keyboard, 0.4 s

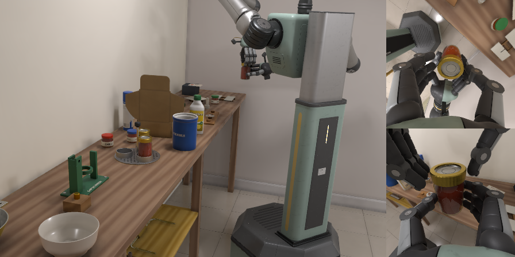R 314 367 2285, -96 20 -19, -19 0 98, 47, tips 0 -33 145, 23 31 147, 0 31 147, -23 31 146. L 306 309 2284, 3 100 -3, -30 4 95, 61, tips 0 40 145, 23 -38 147, 0 -39 147, -23 -38 146. Base. Camera 590, 1 29 96, 100 -4 0

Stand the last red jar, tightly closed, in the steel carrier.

R> x15 L> a1 r1 w2 q24 x22 thumb 0 -12 0 index 0 13 0 middle 0 12 0 ring 0 12 0
